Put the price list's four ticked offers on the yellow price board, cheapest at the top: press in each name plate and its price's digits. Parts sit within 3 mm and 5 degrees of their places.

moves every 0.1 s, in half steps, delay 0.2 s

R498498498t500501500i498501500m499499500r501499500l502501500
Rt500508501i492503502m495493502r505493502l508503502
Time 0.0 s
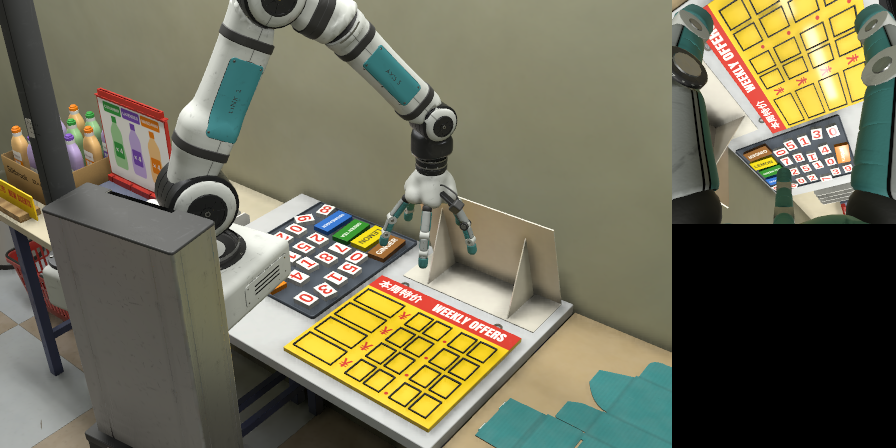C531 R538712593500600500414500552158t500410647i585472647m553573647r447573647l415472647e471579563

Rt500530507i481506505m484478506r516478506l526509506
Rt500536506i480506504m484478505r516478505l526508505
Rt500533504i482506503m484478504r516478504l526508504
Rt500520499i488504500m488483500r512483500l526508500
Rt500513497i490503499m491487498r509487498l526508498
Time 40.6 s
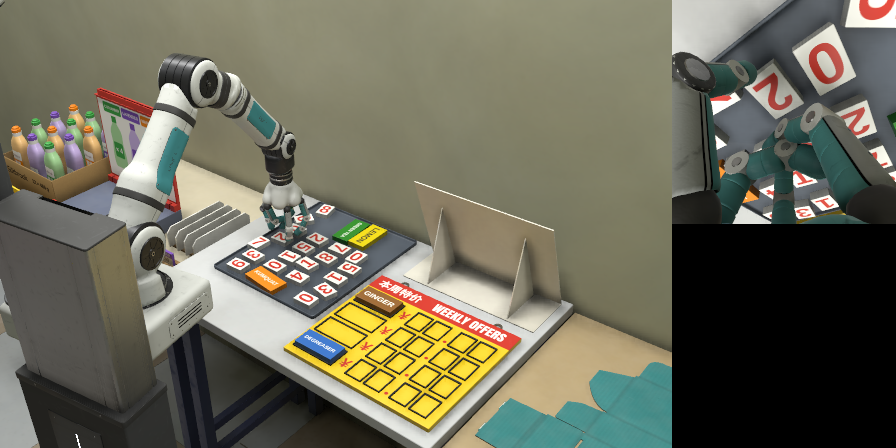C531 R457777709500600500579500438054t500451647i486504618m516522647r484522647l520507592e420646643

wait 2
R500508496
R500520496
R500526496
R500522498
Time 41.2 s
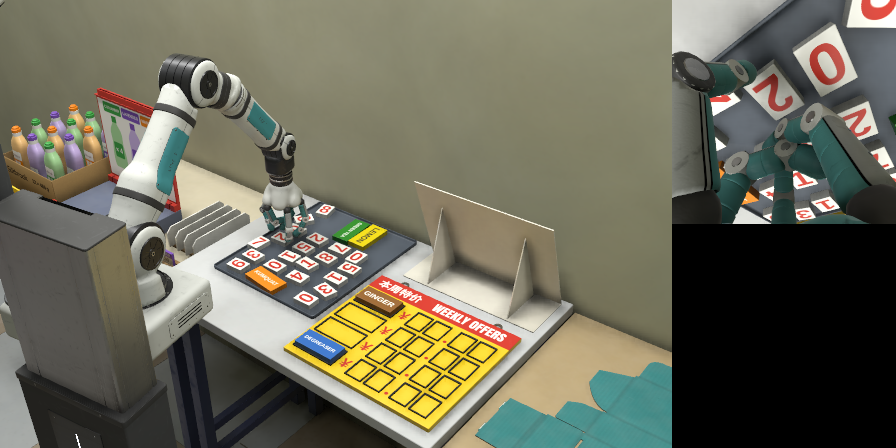C531 R457779709500600500579500438052t500451647i486504618m515521647r484521647l520507592e421647644

R502512498
R502502498
hold
hold
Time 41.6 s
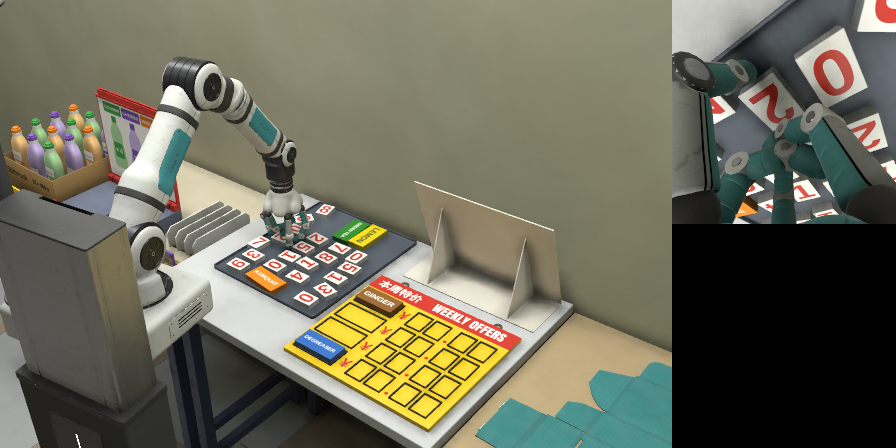C531 R457783709500600500579500438052t500451647i486504618m515521647r484521647l520507592e422648645

Rt500504500m496495500r504495500
hold
hold
hold
Rt500504499m498497498r502497499
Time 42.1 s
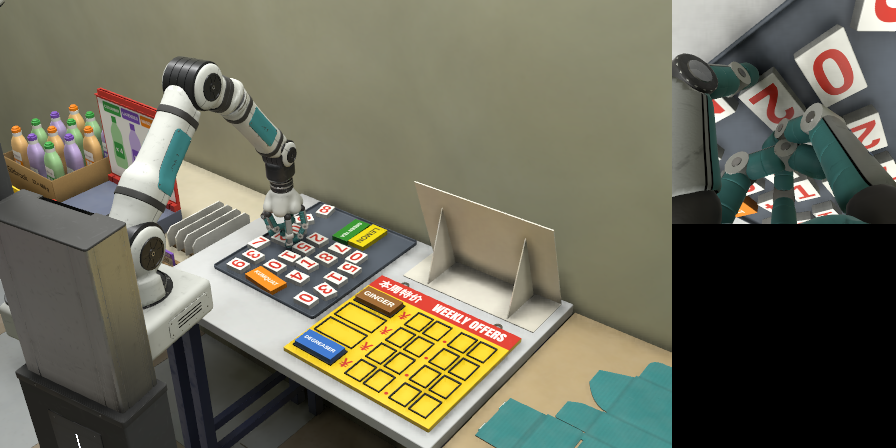C531 R457783709500600500579500438044t500454647i486504618m513518648r487518647l520507592e422648645

Rt500506498m498496497r503496498
Rt500508498m497495497
Rt500510497m497495497r504495497
Rt500511497m497494497
Rt500511497r504494497
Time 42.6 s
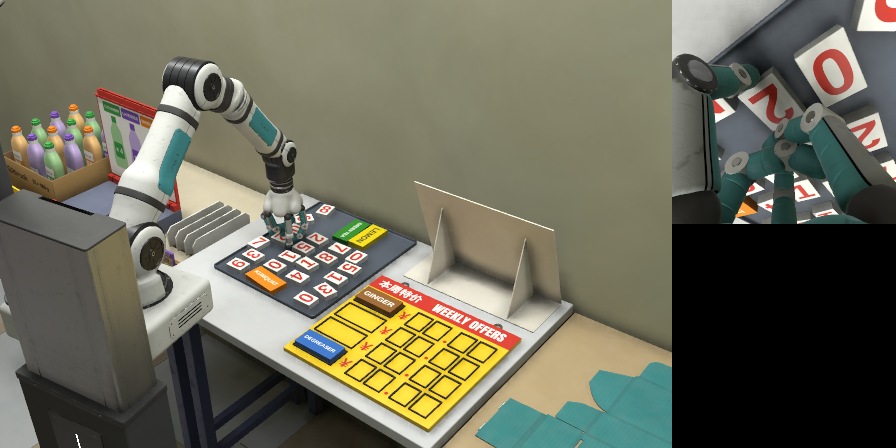C531 R457783709500600500579500438042t500455646i486504618m512517647r488517647l520507592e422648645

hold
hold
R501470492
R506446481502494500500
R521448448502484500500
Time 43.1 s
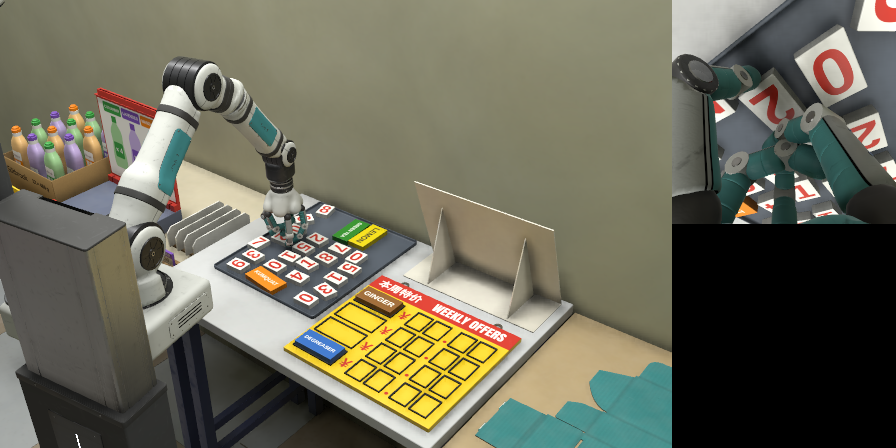C531 R457782708500600500579500438042t500456646i486504618m512517647r489518647l520507592e421647644

R535470410500476500500
R545486389498470500500
R548496380498464500500
R548500378498460500500
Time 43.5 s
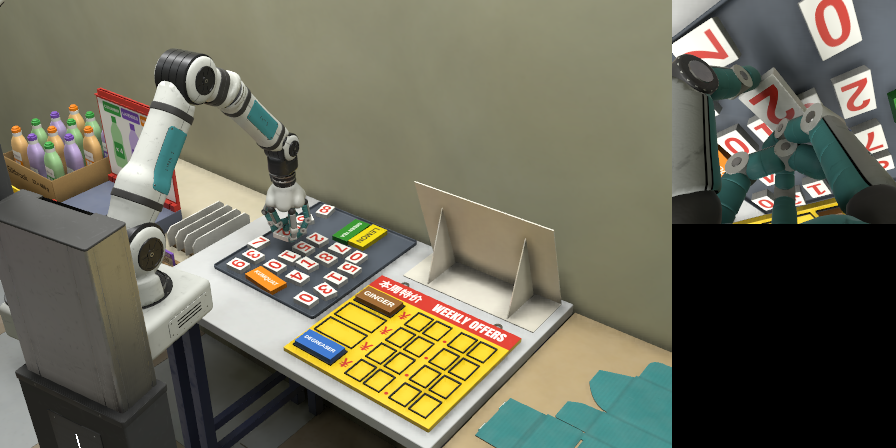C531 R462773695500600501586500449042t500456646i486504618m512517647r489518647l520507592e421639633

R548500378500458498500
R548498378500456498500
R548498378498454498500
R548498378498452498500
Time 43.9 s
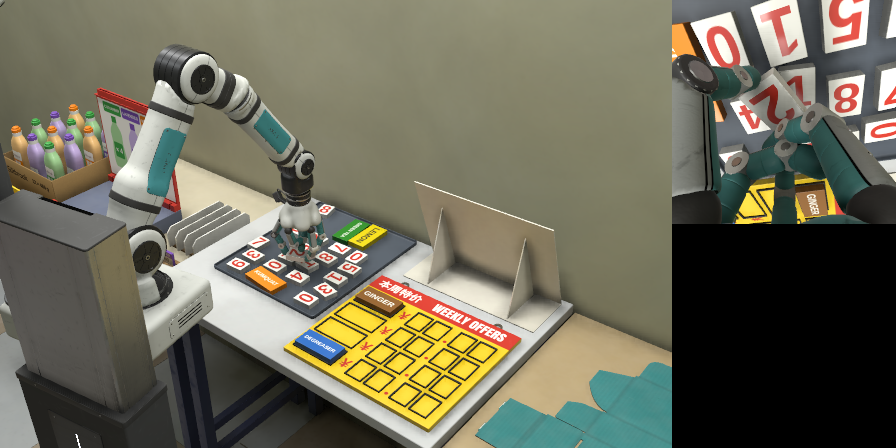C531 R472773670501600501597500477042t500456646i486504618m512517647r489518647l520507592e424634620

R548500378498452498500
R548500378498452498500
R548500378498450498500
R548498378498452498500
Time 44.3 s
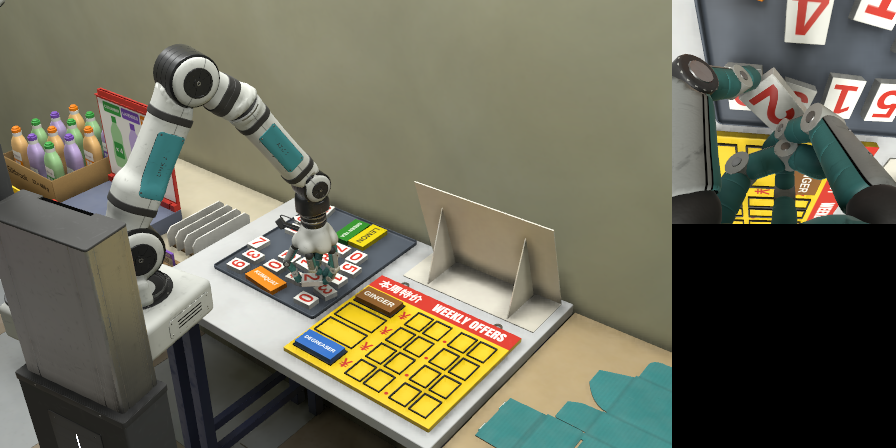C531 R482773644501600501599499511042t500456646i486504618m512517647r489518647l520507592e427631609

R548498378496454498500
R548500378496454498500
R548500380498456498500
R546500383498462498500
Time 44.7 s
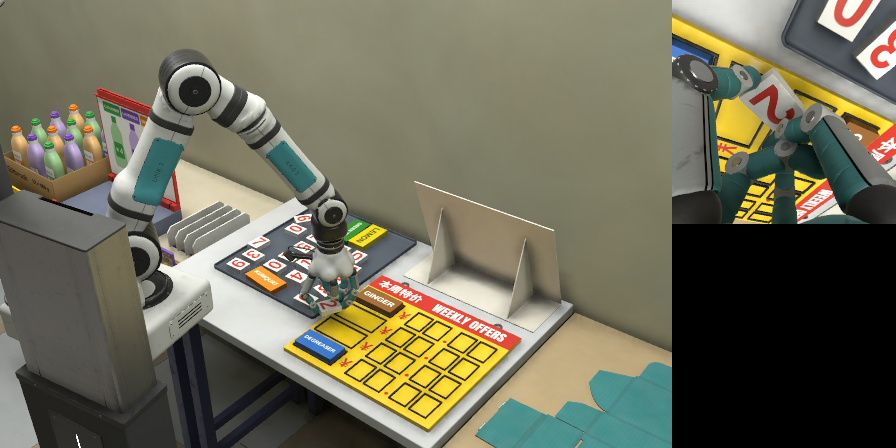C531 R492773618502600500589498545042t500456646i486504618m512517647r489518647l520507591e430631599

R545500389498466498500
R538502401496472498500
R534504418496478498500
R524512439498484498500
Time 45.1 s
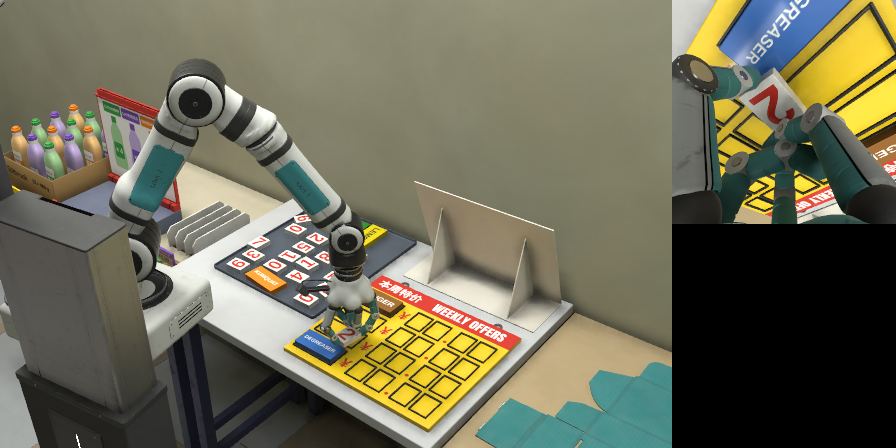C531 R501774593502600501574498568042t500456646i486504618m512517647r489518647l520507591e435633590

R516520460498488500500
R508514481
hold
hold
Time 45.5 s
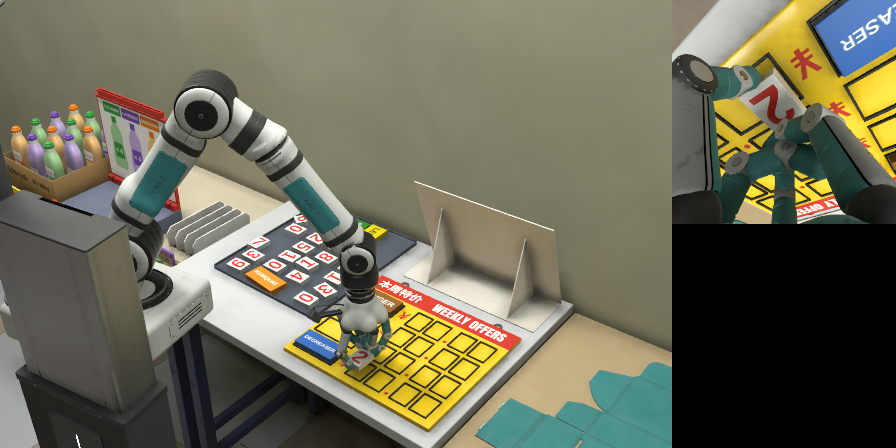C531 R505777582502600500566499576042t500456646i486504618m512517647r489518647l520507591e440636586

R498498500
hold
hold
R498498502
R496498502
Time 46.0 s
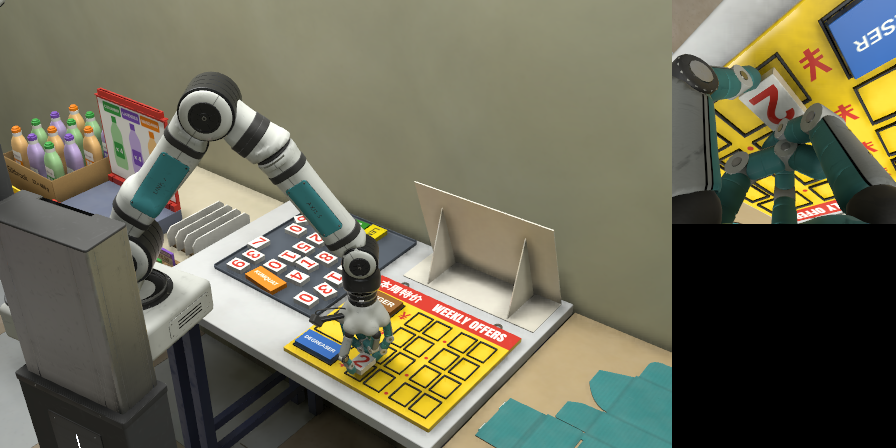C531 R506777581502600499566499575042t500456646i486504618m512517647r489518647l520507591e439636586

hold
hold
hold
R498506500
R496512500
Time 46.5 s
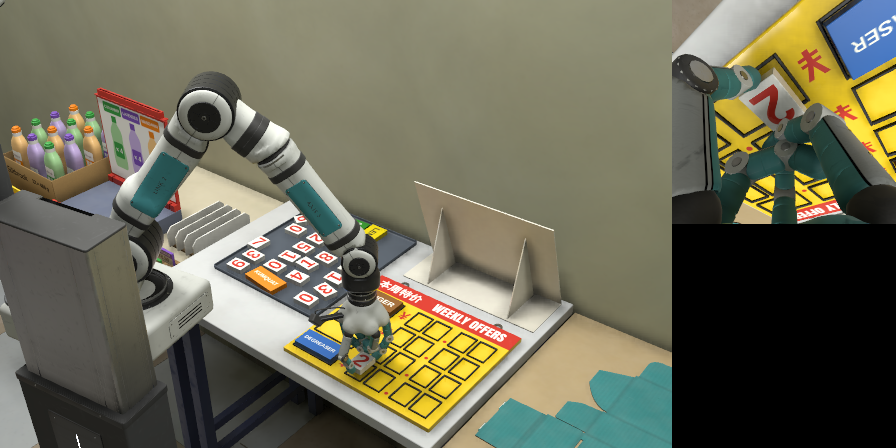C531 R505777582503600499566499575042t500456646i486504618m512517647r489518647l520507591e439636586

R496514498
R498512498
hold
hold
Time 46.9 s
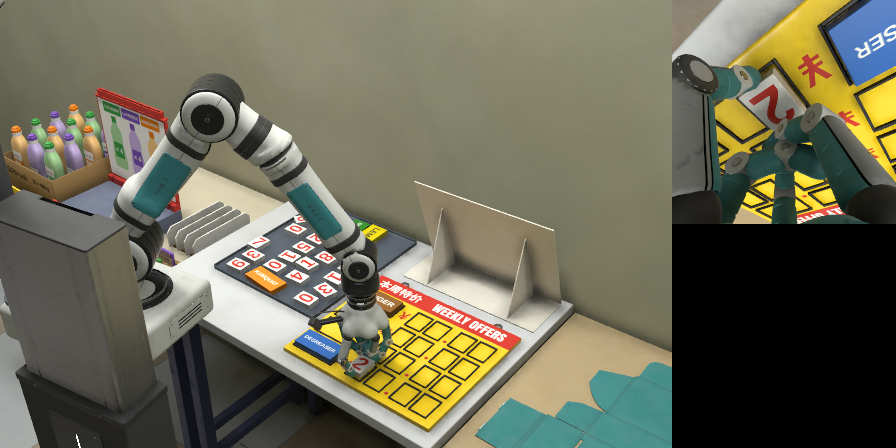C531 R505780582502600499566499575041t500456646i486504618m512517646r489517647l520507591e441637586

R498500500t500499501m499499500r499498499
Rm499498500r498497499
Rt500494501m503503501r496503500
Rt500493500m505506501r495506500
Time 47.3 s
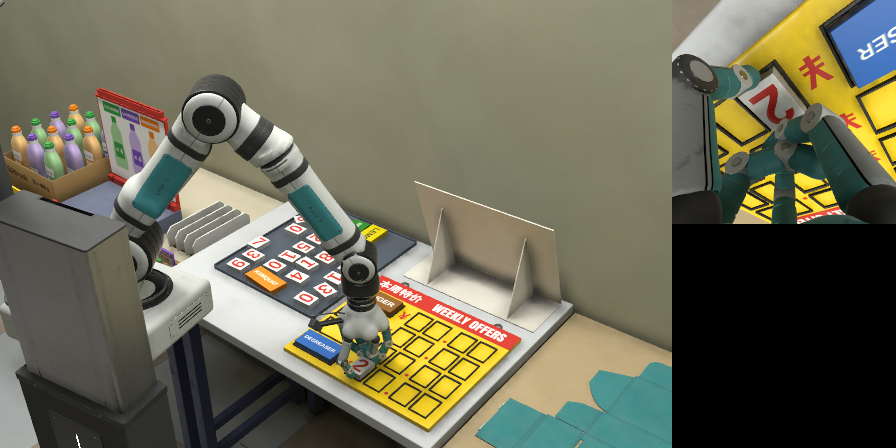C531 R505780582503600499566499575043t500454647i486504618m512517646r488517647l520507591e441637586

Rt500492498m508509500r495509500
Rt500499498m508510499r499504500
Rt500503499m503504499r501500500
Rt500504501m498498500
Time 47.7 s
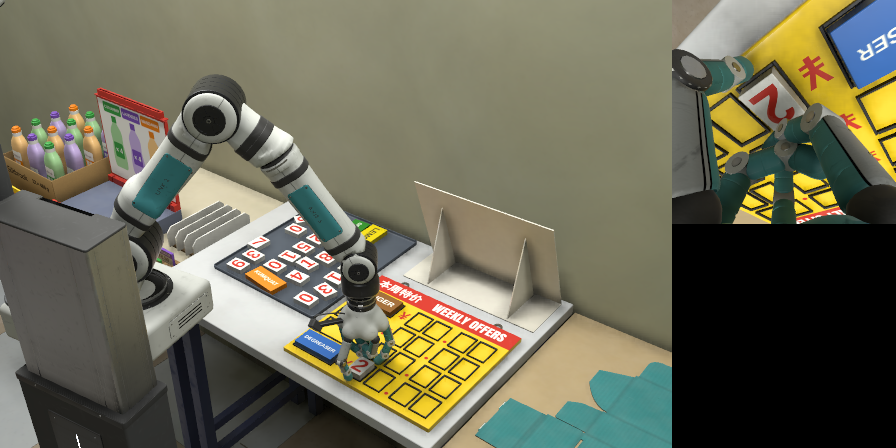C531 R505780582502600499566499575059t500447646i486504618m518524646r483524647l520507591e441637586

Rm495495501
Rt500501501m494493501
Rm497497500
Rm500499500
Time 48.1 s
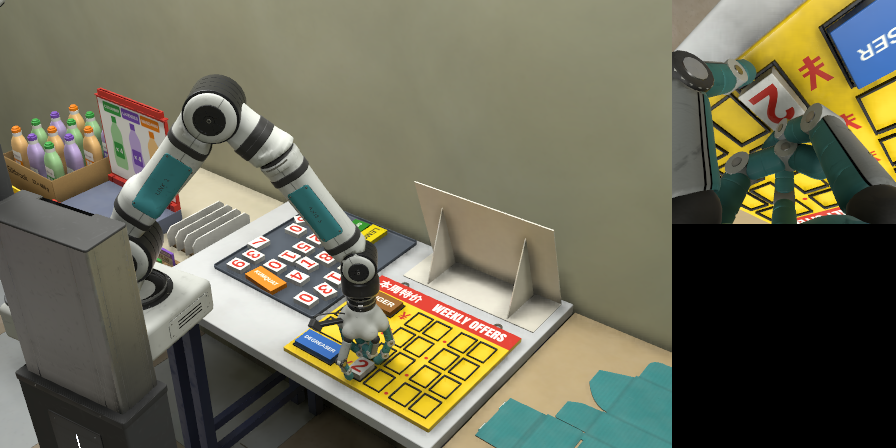C531 R505780582502600499566499575051t500451647i486504618m515521647r485522647l520507591e441637586

Rm501501500
hold
Rm501501500
R500494500
R500476500498500502500
R496458496497500506500
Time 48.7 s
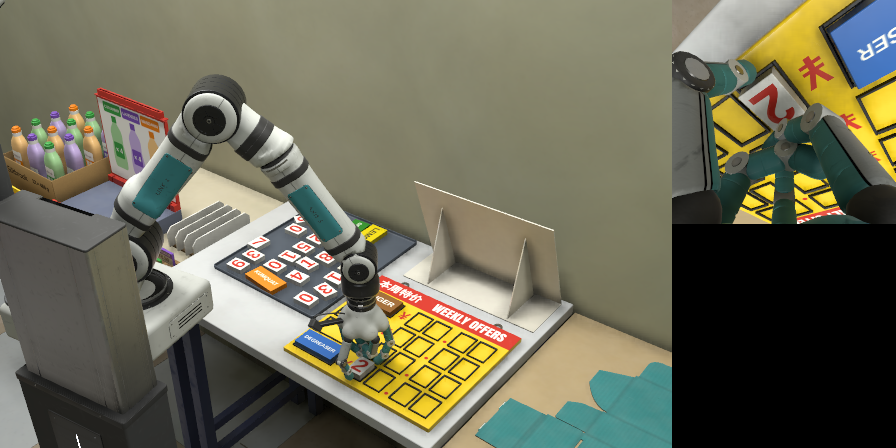C531 R505780582502600499566499575052t500451647i486504618m515521647r485522647l520507591e441637586

R479468476495500509500
R465490455495500511500
R472514465
R488528485
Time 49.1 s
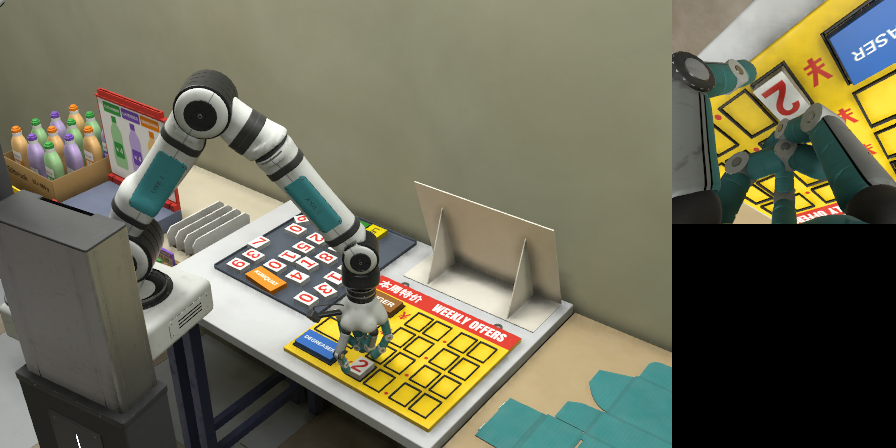C531 R500775576496600496566505575052t500451647i486504618m516521647r485522647l520507591e437635585

R498538498
R496542500r499500501
R494544499m498504503r497503503
R492534497m496508505r496507506
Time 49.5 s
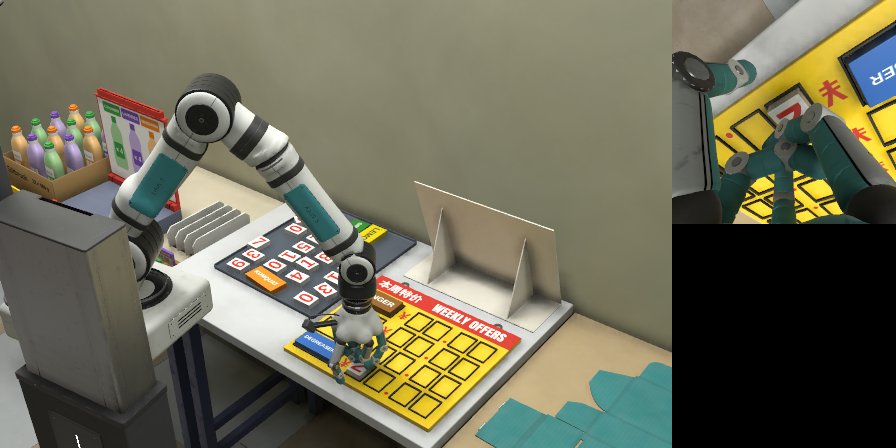C531 R501778576498600497565504576048t500451647i486504618m517517643r486518644l520507591e440636584

R489502495m491509504r497509506
R489474495m488511504r498511506
R496474498m491513503r497513505
R500482502m502501501r499504501
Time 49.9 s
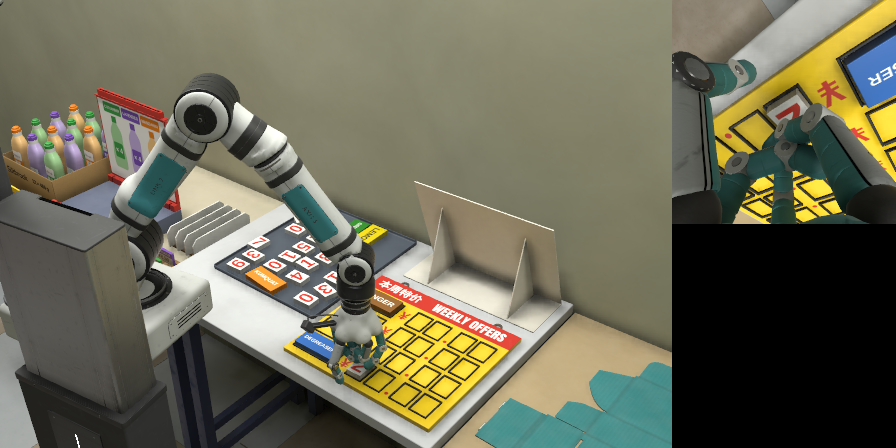C531 R500777575496600497566504575053t500451647i486504618m510525647r484523648l520507591e438635584

Rm508495500r500497499
Rm509492499r501493497
R496498502498502500500
R482496522498508500500r501496498
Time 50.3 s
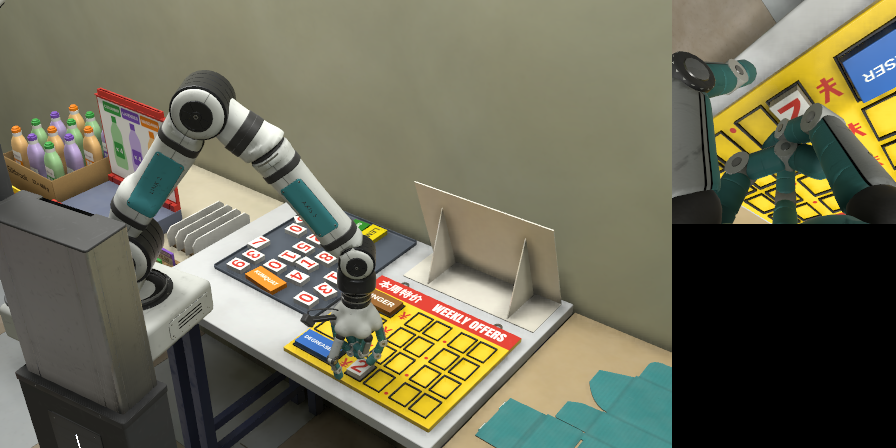C531 R500774575496600496565506575055t500451647i486504618m513523647r483525648l520507591e437634584

R467494548500514498500
R451494572500522498500
R439496587500530498500
R432498598500536498500
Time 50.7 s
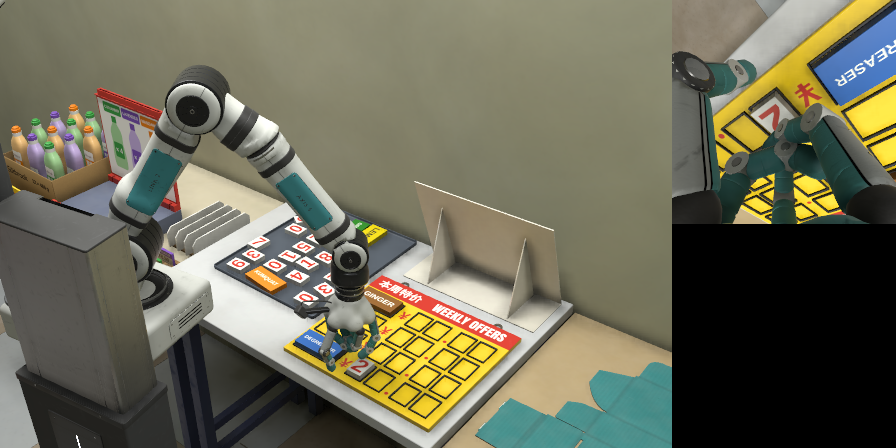C531 R492774587496600496575506566052t500451647i486504618m515522647r484522647l520507591e433632588

R428498602502542498500
R427498604502546498500
R427498604502550498500
R427500604502552498500
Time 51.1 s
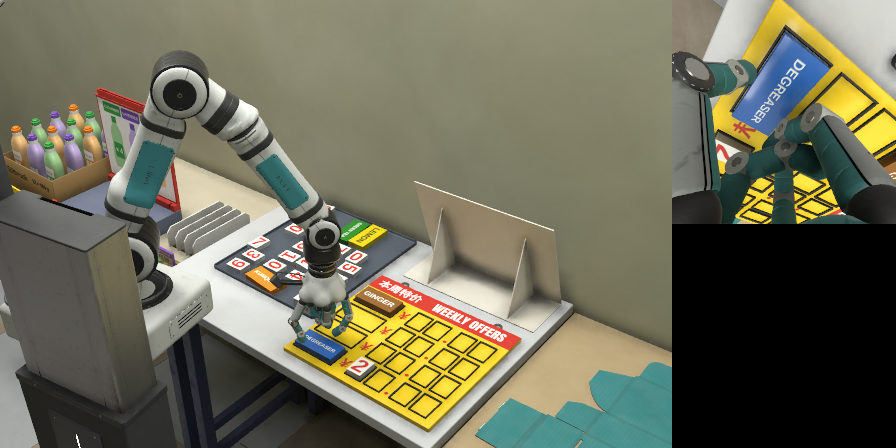C531 R479773606497600496590504544052t500451647i486504618m515522647r484522647l520507591e424628596

R429500604502552498500
R429498604502552498500
R429498604504552498500
R429498604504552498500
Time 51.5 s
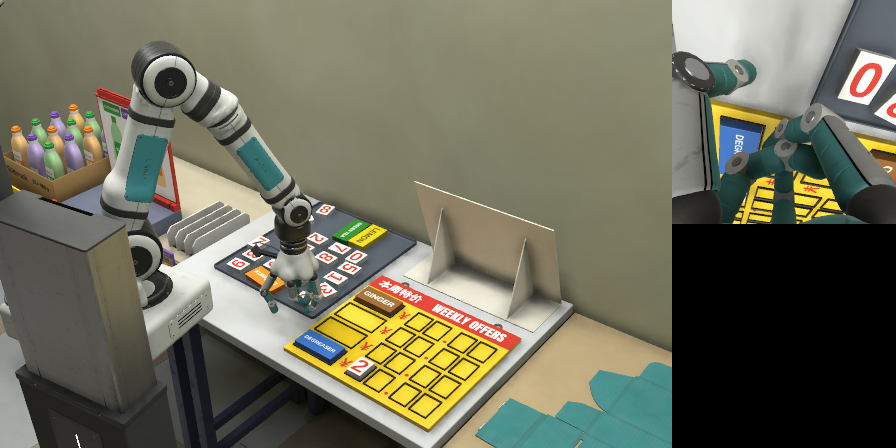C531 R462773631499600497600502502052t500451647i486504618m515522647r484522646l520507591e416626603

R429498604504552500500
R429498606504550500500
R429500604504548500500
R430500600504544500500
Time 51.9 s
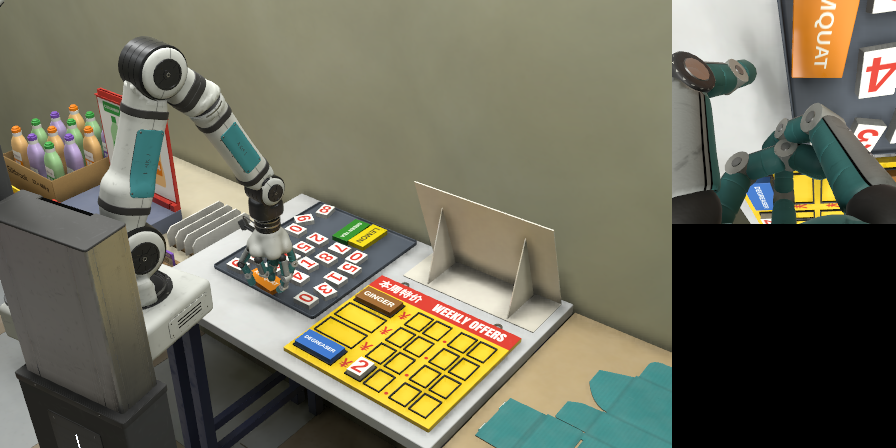C531 R449773651500600498595500470052t500451647i486504618m515522647r484522646l520507591e411626611

R436498595502538500500
R445500584502530502500
R453506569502524502500
R467516548502516502500
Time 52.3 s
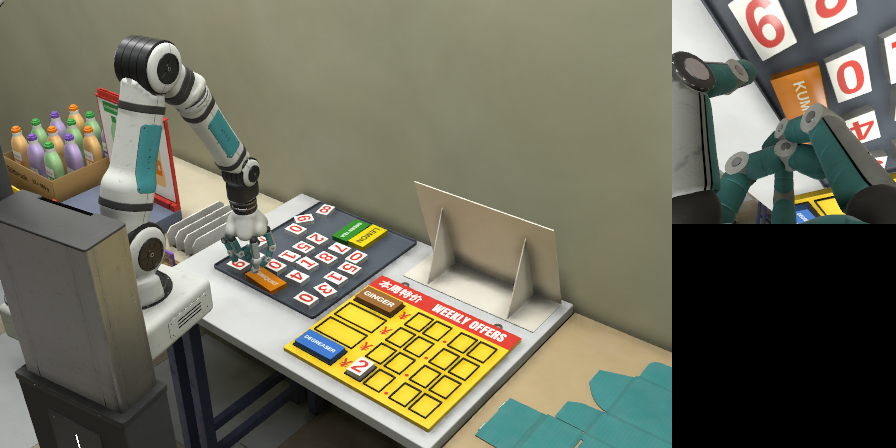C531 R435773671500600499583499444052t500451647i486504618m515522647r484522646l520507591e407628620

R481522530502510500500
R491516513
hold
hold
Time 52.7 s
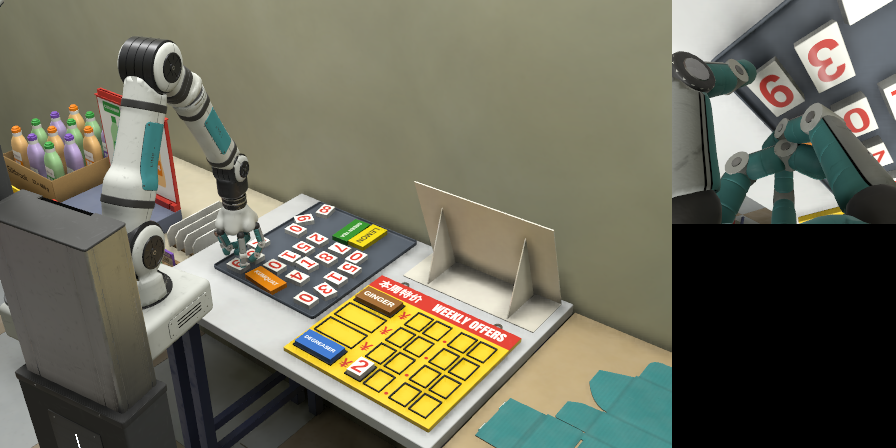C531 R430777679500600499578499437052t500451647i486504618m515522647r484522646l520507591e407631626

hold
hold
hold
R502498496
R504498496
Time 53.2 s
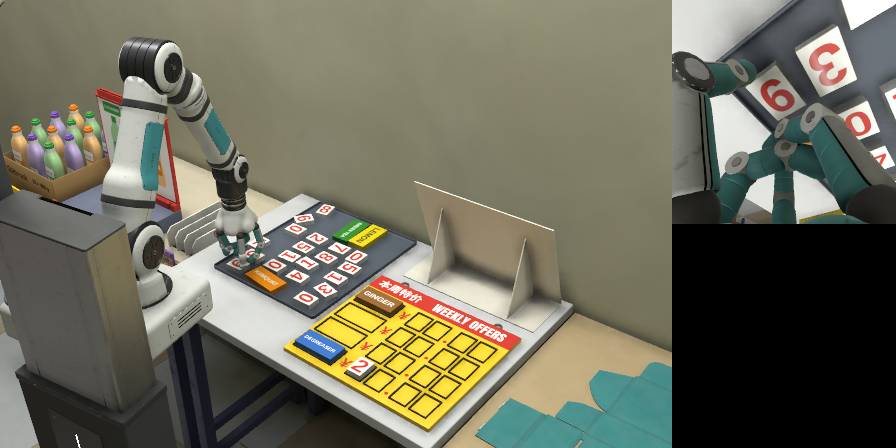C531 R430777679500600500578500437052t500451647i486504618m515522647r484522646l520507591e407631626

hold
hold
hold
R498508498
R496518498502500502500
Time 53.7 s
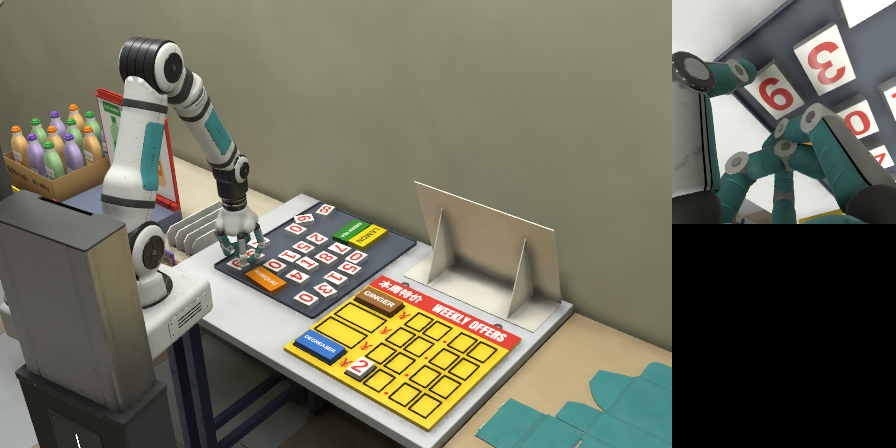C531 R431777679500600500578500437052t500451647i486504618m515522647r484522646l520507591e407631626

R498524498
R500522498
R500514498
hold
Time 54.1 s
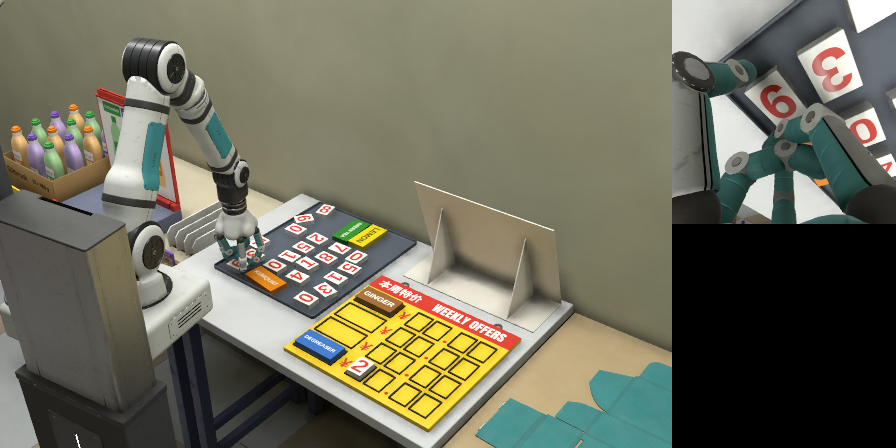C531 R430781679499600500578501437052t500451647i486504618m515522647r484522646l520507591e409633630

hold
Rt500504500m497495500r504495501
Rr504495500
hold
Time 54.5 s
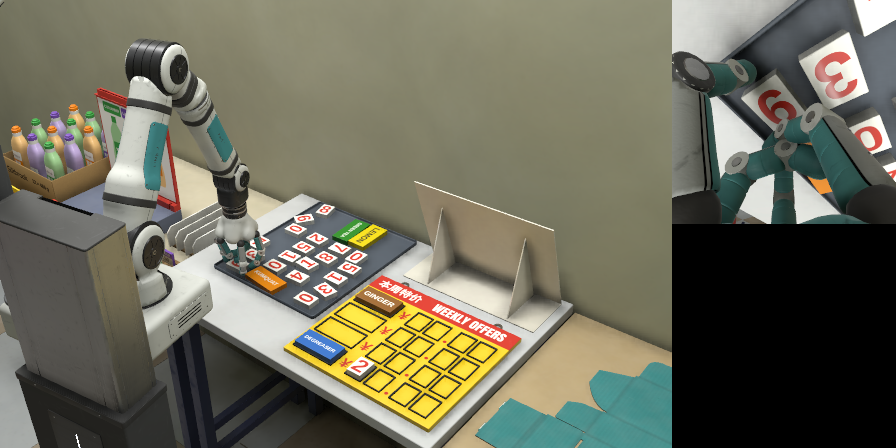C531 R430783679500600500578501437051t500452647i486504618m515521647r485521647l520507591e409633630

hold
Rt500504499m498497498r502497499
Rt500506499m497496498r503496499
Rt500508498m496495497
Rt500510497m496494497r503495498
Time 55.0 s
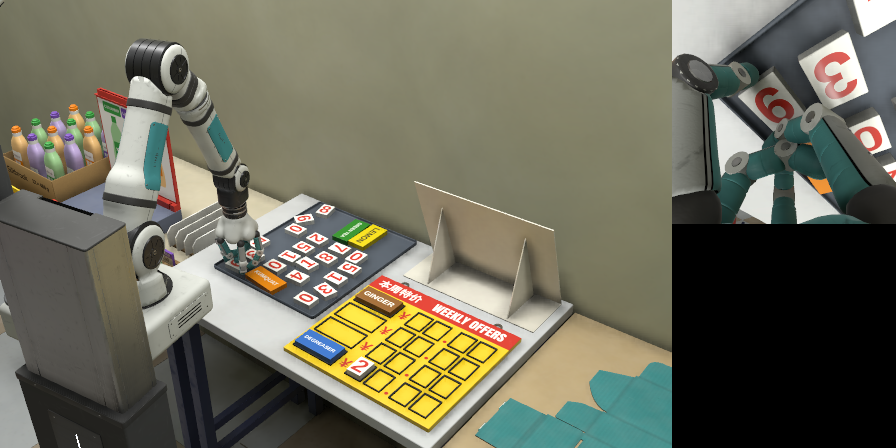C531 R430783679499600500578501437043t500454647i486504618m513517647r487517647l520507591e409633630

Rt500511496r503495497
Rt500511496m496493496
hold
hold
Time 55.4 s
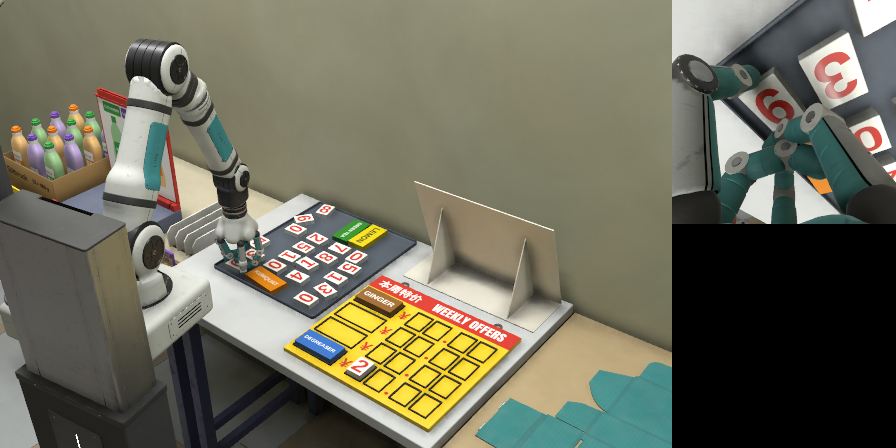C531 R430783679499600500578501437042t500456646i486504618m512518647r488517647l520507591e409633630

R505470491500498500500
R512446483500494500500
R536448456500484498500
R561470427500476498500
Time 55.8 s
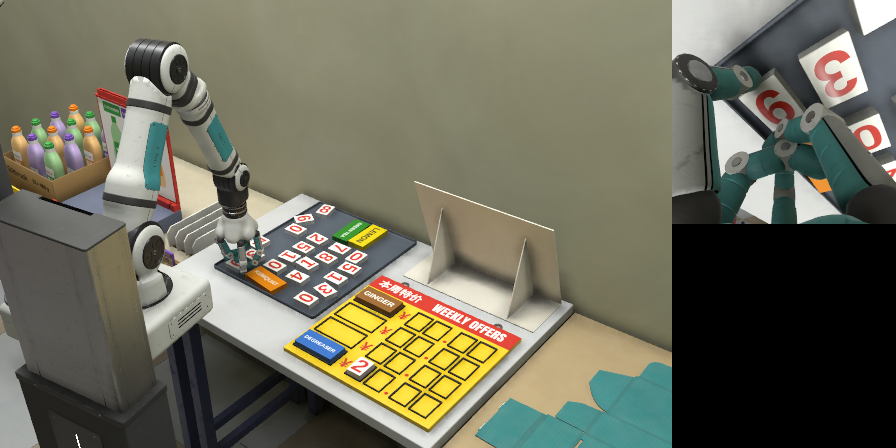C531 R431777678500600501579501439042t500456645i486504618m512518647r488518647l520507591e407630625

R575486408500470500500
R580496401500464500500
R582500399500458498500
R582500399498456498500
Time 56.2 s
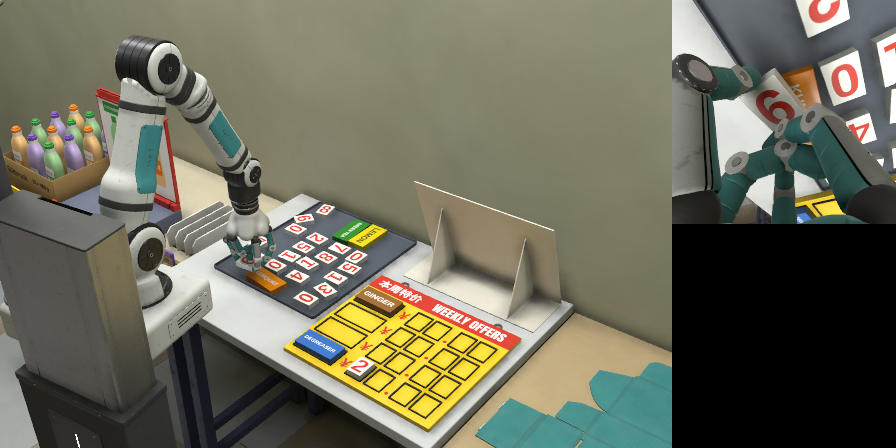C531 R445773660500600501591501457042t500456645i486504618m512518647r488518647l520507591e410627614

R582500397498454498500
R584500397498454498500
R584500399498452496500
R582500399498450496500
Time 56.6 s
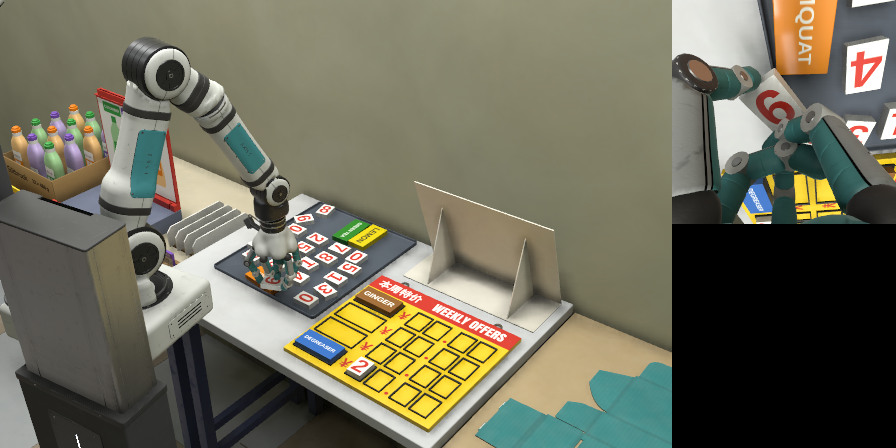C531 R460773641500600501599500485042t500456645i486504618m512518647r488518647l520507591e415626606

R582500399498450496500
R584500399498450498500
R584500399498452498500
R582500399498452498500
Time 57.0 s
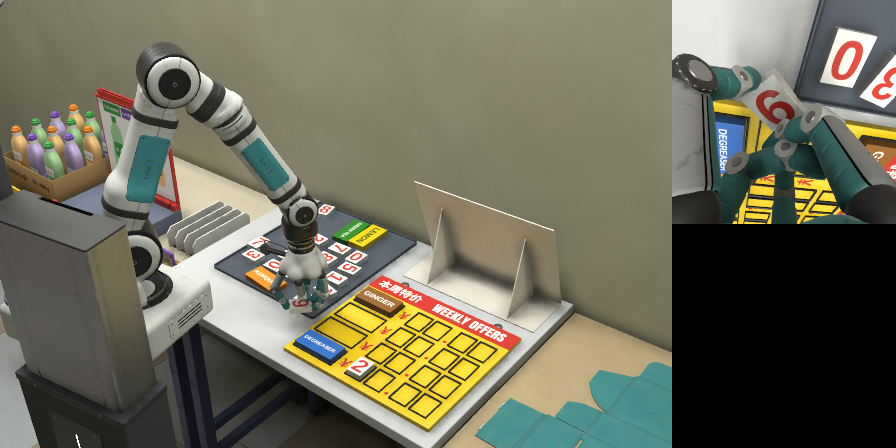C531 R478773620501600501598498521042t500456645i486504618m512518647r488518647l520507591e423628599

R582500399498454496500
R582500399498456496500
R580500403498460498500
R577502407498464498500
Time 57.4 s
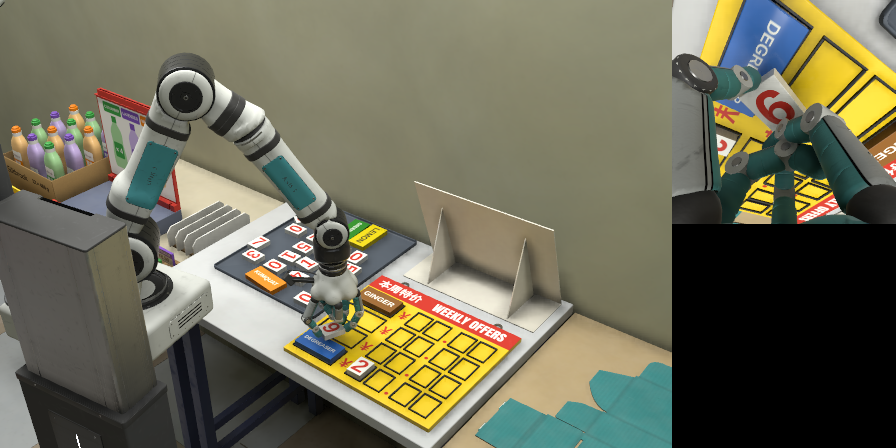C531 R495773598502600501585498553042t500456645i486504618m512518647r488518647l520507591e432631591

R568504418498472498500
R555506432498478498500
R541512451498484498500
R527518467498490498500
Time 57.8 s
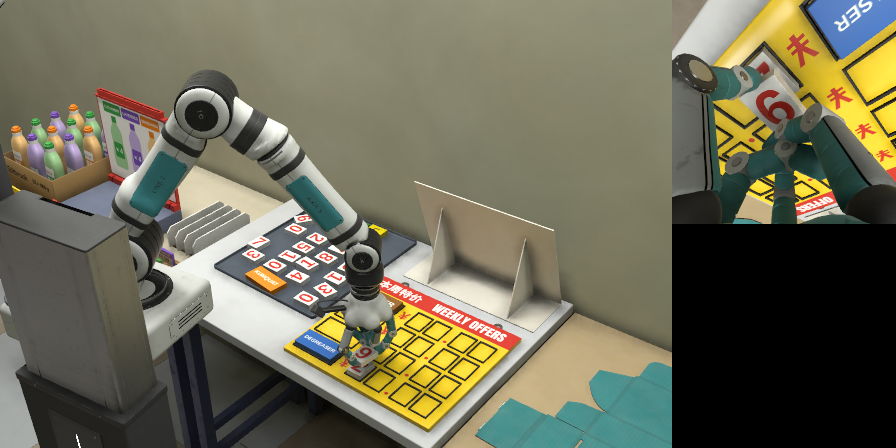C531 R510774579502600501569498572042t500456645i486504618m512518647r488518647l520507591e441637584

R512514485
hold
R498498500
hold
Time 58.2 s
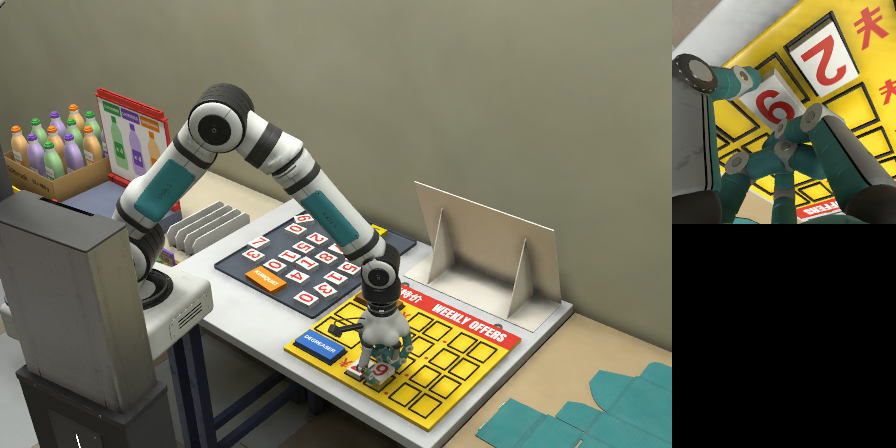C531 R515777573502600501565498576042t500456645i486504618m512518647r488518647l520507591e445640582

hold
hold
R496498502
hold
hold
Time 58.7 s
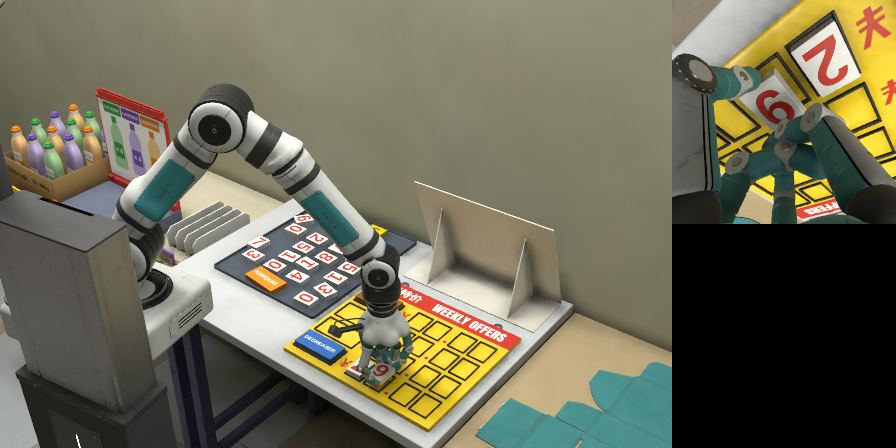C531 R515777573503600501565498576042t500456645i486504618m512518647r488518647l520507591e445640582

R498498500500498500500
hold
hold
R496506500500500498500
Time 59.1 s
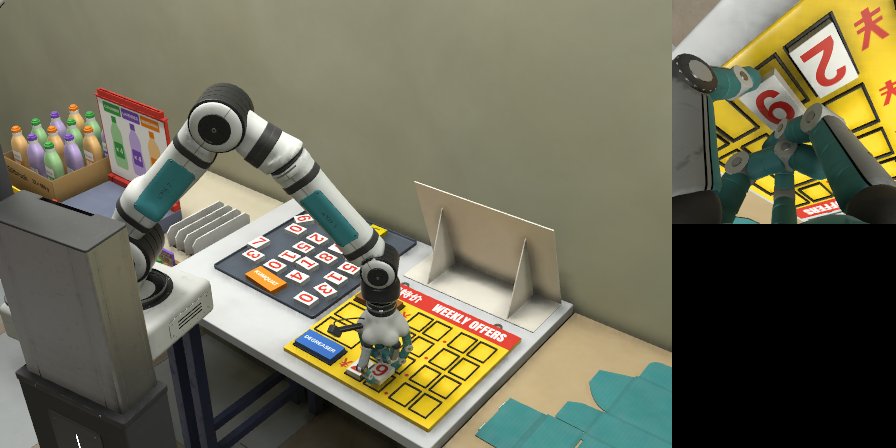C531 R515777574503600501564498577042t500456645i486504618m512518647r488518647l520507591e444640582

R494512501
R496514500500500498500
R498512500
hold
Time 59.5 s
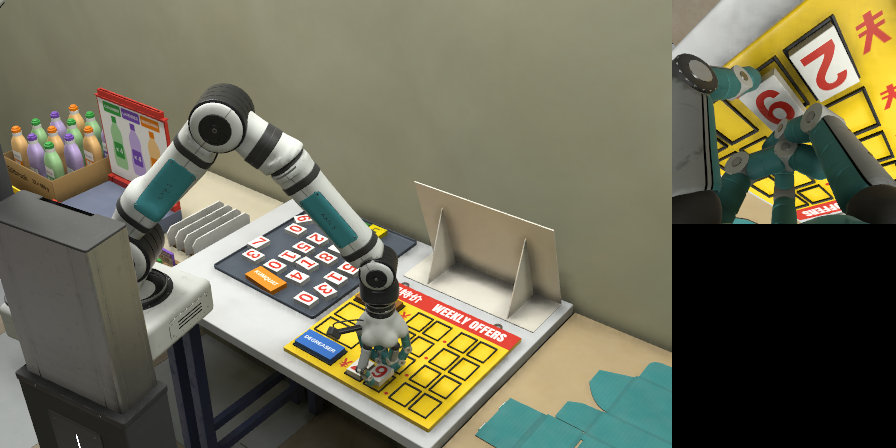C531 R514779574504600500564497577042t500456645i486504618m512518647r488518647l520507591e445640582

R498500500
R498500500t500499502m502498501r500498500
Rt500498503m503497501r499498499
Rt500496502m506505501r496503500
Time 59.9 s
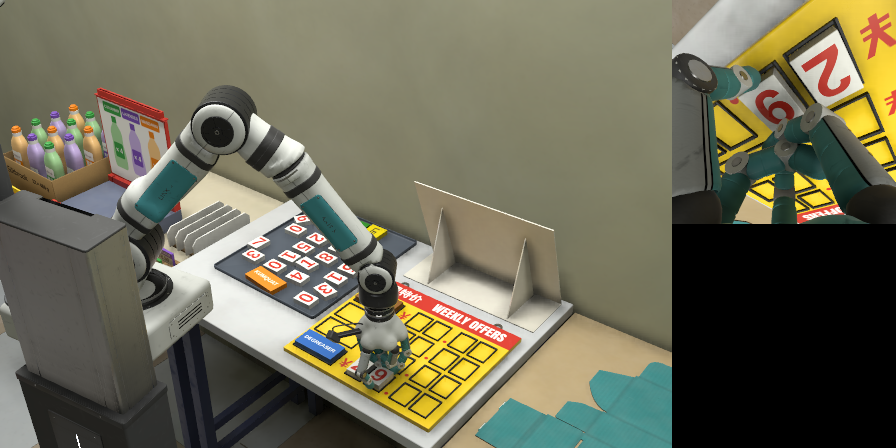C531 R514780573504600500564497577041t500456645i486504618m511517646r488517647l520507591e446641582

Rt500497500m508509499r495506499
Rt500499497m507509499r493509500
Rt500501497m505509498r498505500
Rt500501499m500501500r500501501
